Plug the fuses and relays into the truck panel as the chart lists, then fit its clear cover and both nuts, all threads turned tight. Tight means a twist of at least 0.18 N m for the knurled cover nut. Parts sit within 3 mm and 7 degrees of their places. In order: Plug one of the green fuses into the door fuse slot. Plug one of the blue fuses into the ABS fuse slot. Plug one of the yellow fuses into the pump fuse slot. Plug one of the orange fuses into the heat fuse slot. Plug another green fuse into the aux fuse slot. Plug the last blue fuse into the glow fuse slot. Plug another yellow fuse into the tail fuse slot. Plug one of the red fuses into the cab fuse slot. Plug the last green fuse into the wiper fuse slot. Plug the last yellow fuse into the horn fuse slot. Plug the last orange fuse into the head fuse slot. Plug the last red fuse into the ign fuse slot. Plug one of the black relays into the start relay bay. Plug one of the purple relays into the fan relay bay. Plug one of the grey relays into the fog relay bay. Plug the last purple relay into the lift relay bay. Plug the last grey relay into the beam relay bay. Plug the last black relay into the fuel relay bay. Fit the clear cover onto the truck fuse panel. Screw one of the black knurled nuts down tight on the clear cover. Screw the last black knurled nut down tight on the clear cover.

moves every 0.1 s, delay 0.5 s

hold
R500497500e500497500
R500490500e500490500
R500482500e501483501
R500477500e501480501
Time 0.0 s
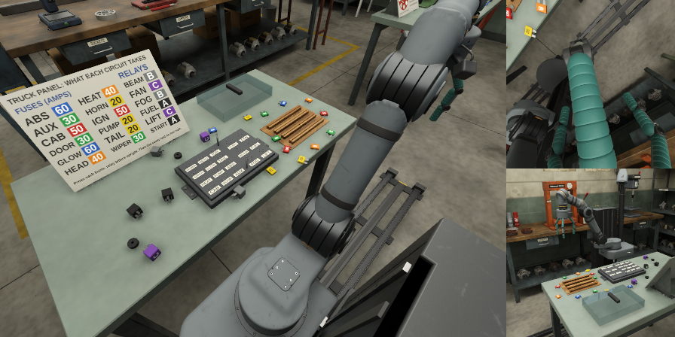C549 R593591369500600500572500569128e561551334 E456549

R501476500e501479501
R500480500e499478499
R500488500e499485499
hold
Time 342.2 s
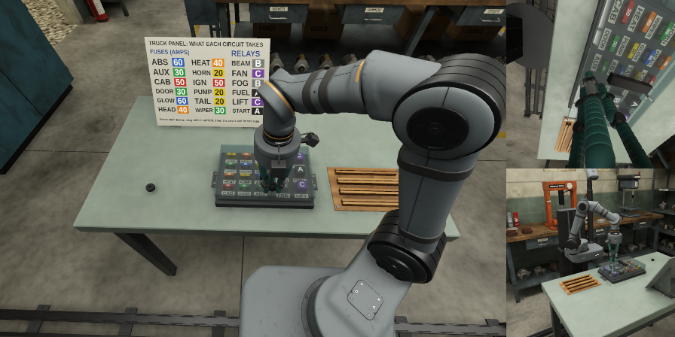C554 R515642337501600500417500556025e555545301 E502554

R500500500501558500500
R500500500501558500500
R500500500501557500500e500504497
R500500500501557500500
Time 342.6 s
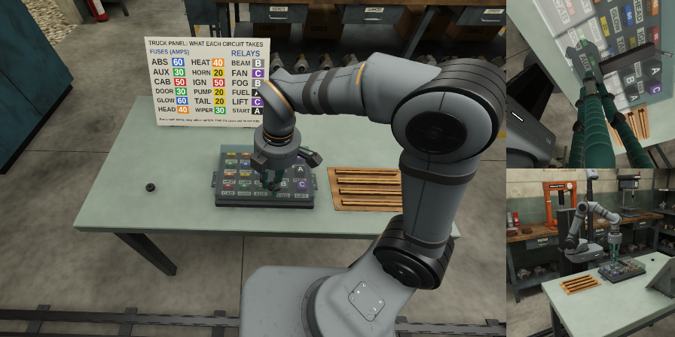C554 R515642337501600500479500598024e555546300 E502554

R500500500501558500500
R500500500501558500500
R500500500501557500500
R500500500501558500500
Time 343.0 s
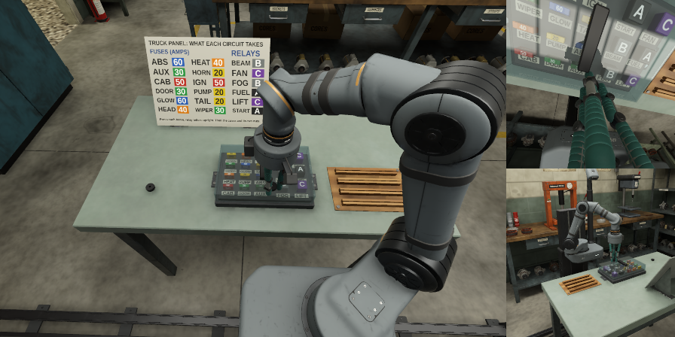C554 R515642337501600500561500579024e555546300 E502554

R500500500501558500500e500505495
R500500500501557500500
R500500500501557500500
R500500500501558500500
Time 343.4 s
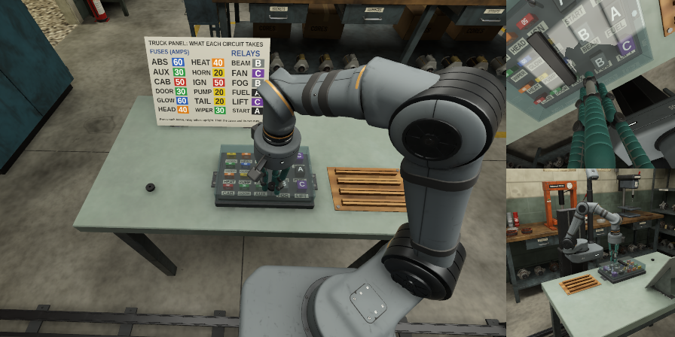C554 R515642337501600500600499506024e555548300 E502554

R500501500501558499500
R500501500501558499500
R500501500501558499500
R500501500501557500500e498507495
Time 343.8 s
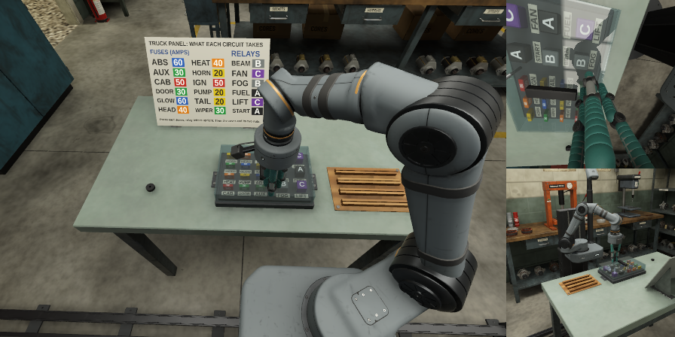C554 R515642337500600499569499428024e555550299 E502554

R500501500501556500500
R500501500501547499500
R500501500500535499500
R500501500500520500500
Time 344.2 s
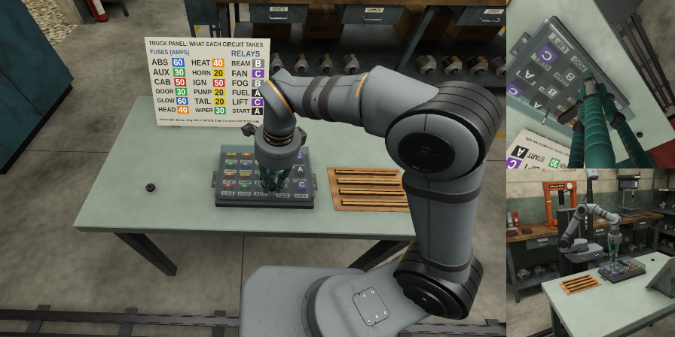C554 R515642337500600500490500401024e555551298 E502554

hold
hold
hold
R500501500500500500513
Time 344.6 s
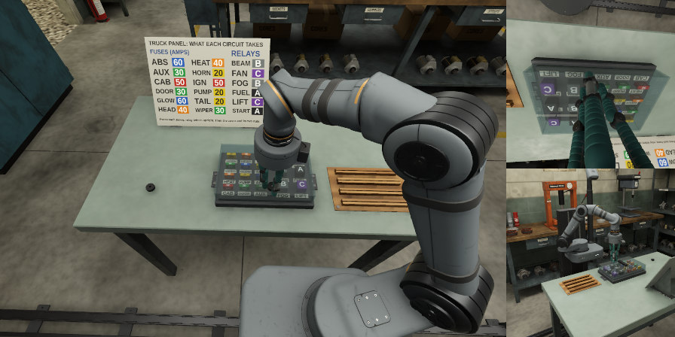C554 R515642337500600500425500434024e555553296 E502554

hold
hold
hold
hold
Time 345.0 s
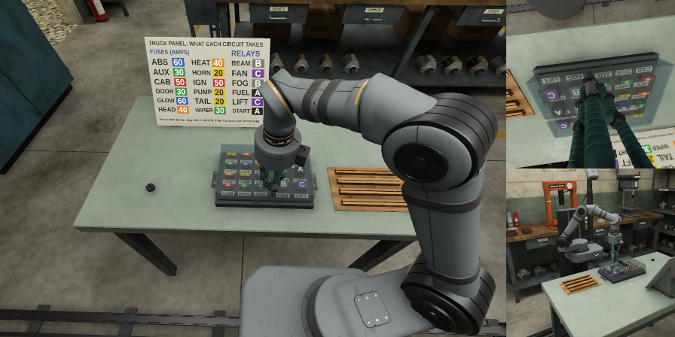C554 R515642337500600500418500443024e555553296 E502554

hold
R500498500500497500500
R500492500500495500500
R500489500500488500500
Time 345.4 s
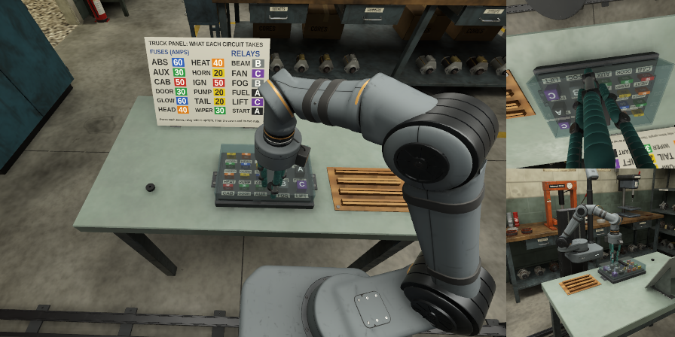C554 R515642337500600500417500444036e555553296 E502554

R500492500500477500500
R500496500500465499500
R500499501500453499500
R499500500499445500500
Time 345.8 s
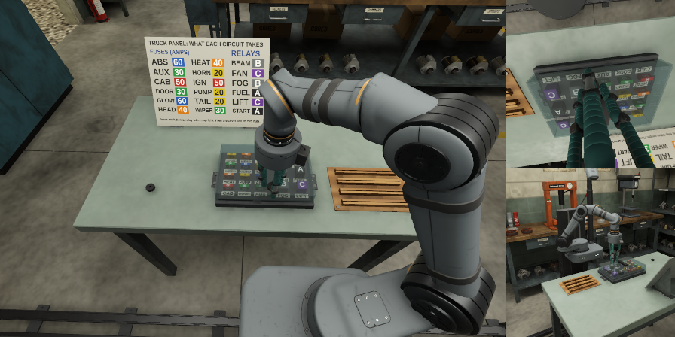C554 R516641336500600500419500442037e555553296 E502554

R500500500499443500500
R500500500500443500500
R500500500500442500500e500499500
R500500500500442499500
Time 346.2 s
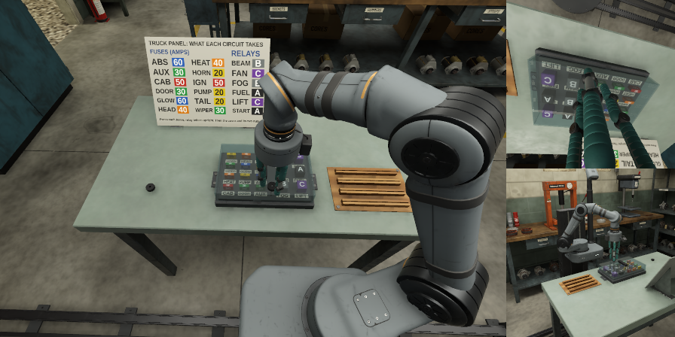C554 R516638337501600501449501414037e556551296 E502554

R496500498499442500500
R494500497498442501500
R499500500500443500500
R501500501500443500500
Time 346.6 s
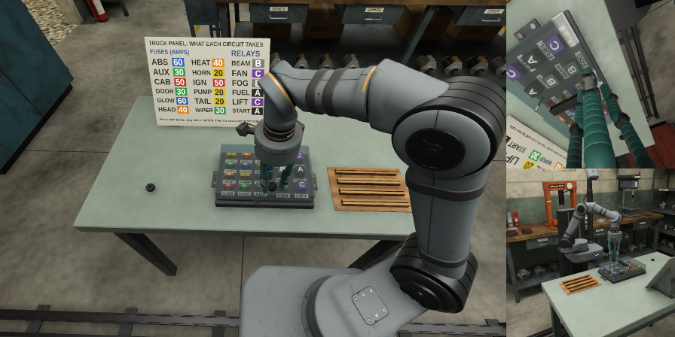C554 R516638337501600500531500405037e556549297 E502554

R500500500500442500500
R499500500500442499500
R500500500500443499500
R501500500499443500500
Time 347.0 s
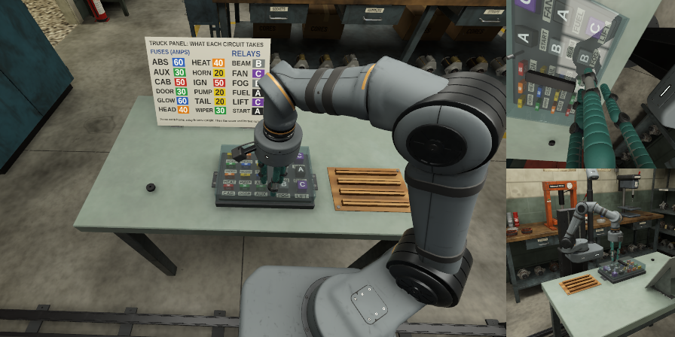C554 R516638337500600500592500461037e557548298 E502554

R501500500499443500500
R499500500500442500500e499502500
R494500496499442500500
R491500493499441500500
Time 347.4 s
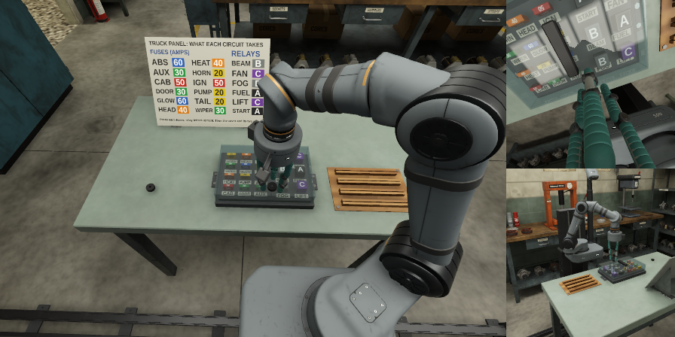C554 R515638337501600501589499545037e556547299 E502554

R496500499500442499500
R501500501500442499500
R501500500500442500500
R500501499500448500500
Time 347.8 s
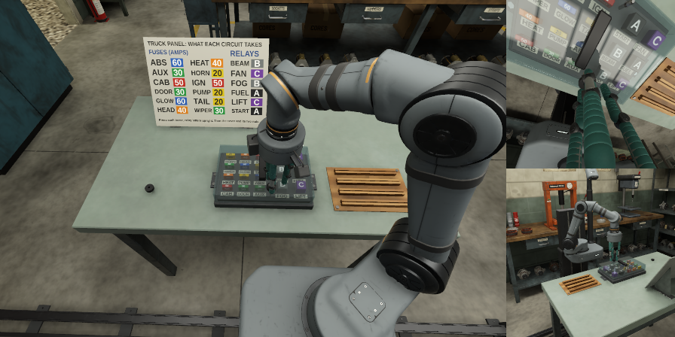C554 R517638337500600501526499597037e556546298 E502554

R500502500500459499500
R500506501500473499500
R500510501500488500500
R501510500500498500484
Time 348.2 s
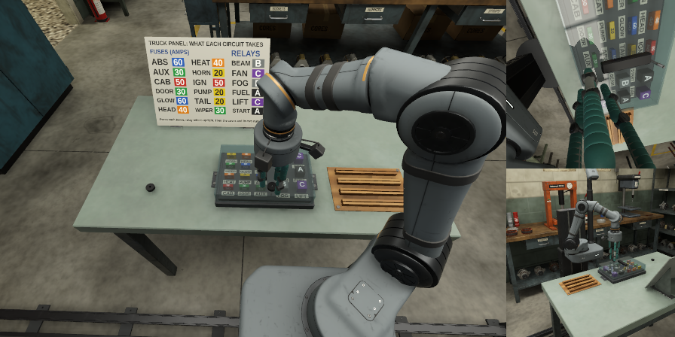C554 R515638336500600500442500582037e556545299 E502554

R501506500
hold
R500501501500500500500
hold
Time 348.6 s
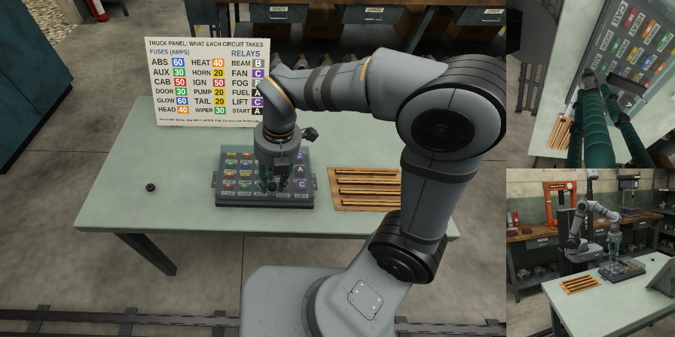C554 R515640337501600501409500541037e556545300 E502554

hold
R500501500500507500490
R500501500500519500490
R500501500500533500490
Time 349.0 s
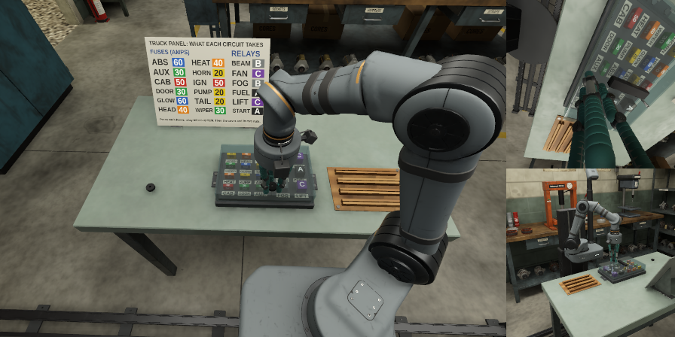C554 R516642337501600501409500541026e556545301 E502554

R500501500500546500500
R500501500500553500500e500505498
R500501500500555500500
R500501500501555500500
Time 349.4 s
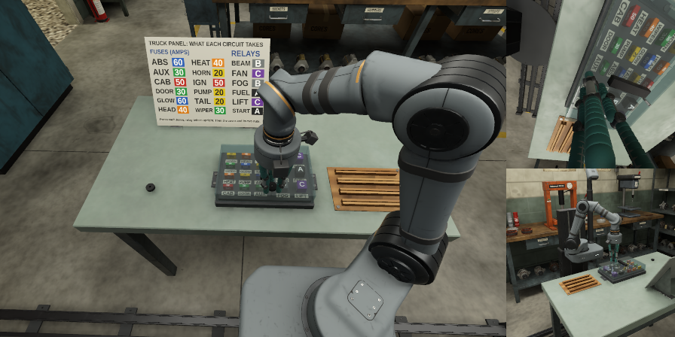C554 R515642337500600500412500547025e555545301 E502554

R500501500501556500500
R500501500501556500500
R500501500500555500500
R500501500500555500500
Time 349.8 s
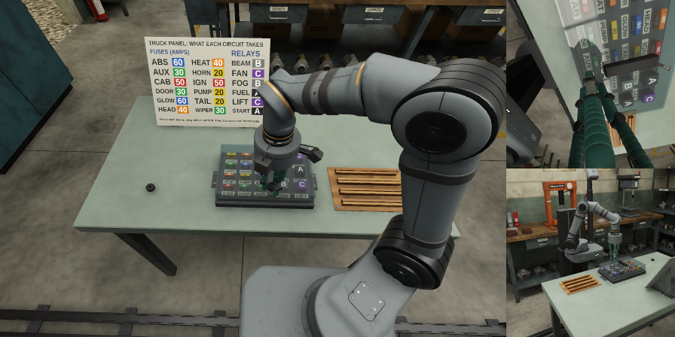C554 R515642337501600500461500592024e555546300 E502554

R500501500501555500500
R500501500501555500500
R500501500501555500500
R500501500501555500500e500505496
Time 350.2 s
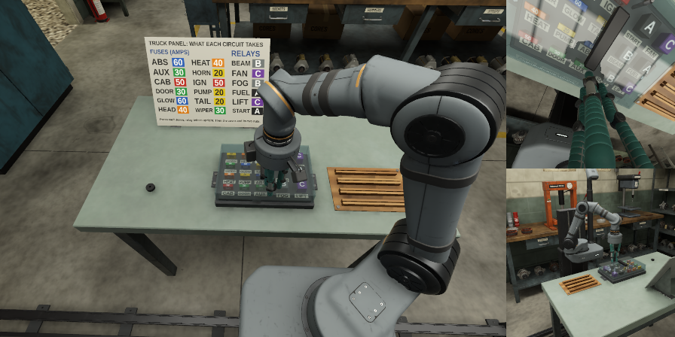C554 R515642337501600500541500591024e555547300 E502554

R500501500501555500500
R500501500501555500500
R500501500501555500500
R500502500501555500500
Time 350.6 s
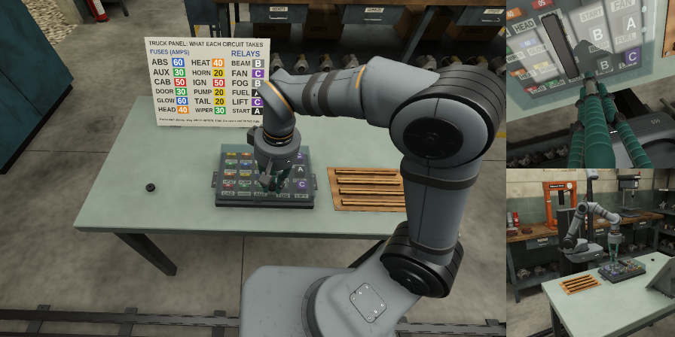C554 R515642337501600500595499532024e555547300 E502554

R500502500501555500500
R500502500501555500500e499506495
R500502500501555500500
R500502500501555500500
